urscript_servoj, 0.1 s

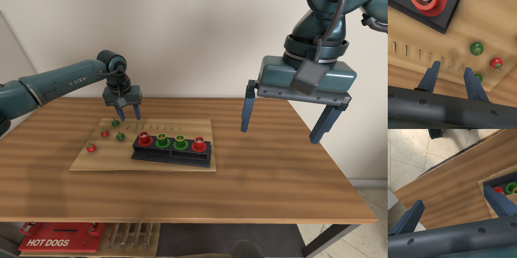R joints 114 27 -88 104 -66 97 -101, 386 -66 273, 0 0 -100, 0 100 0, 110. L joints 82 53 -81 76 -101 85 -137, 563 381 94, 13 5 -99, -36 93 0, 45. Torso joints 384. Base. Camera 111 21 482, 74 19 -65, 25 -97 0
servoj([1.9882, 0.4768, -1.5343, 1.8143, -1.1527, 1.6962, -1.7700]) # right
rq_move(0) # right
servoj([1.4371, 0.9263, -1.4208, 1.3212, -1.7577, 1.4909, -2.3849]) # left
rq_move(150) # left
set_torso([0.384])
set_base([0.000, 0.000, 0.0000])

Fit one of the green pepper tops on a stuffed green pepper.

servoj([1.4311, 0.9142, -1.4137, 1.1246, -1.7421, 1.4656, -2.5686]) # left
set_base([0.000, 0.000, 0.0001])
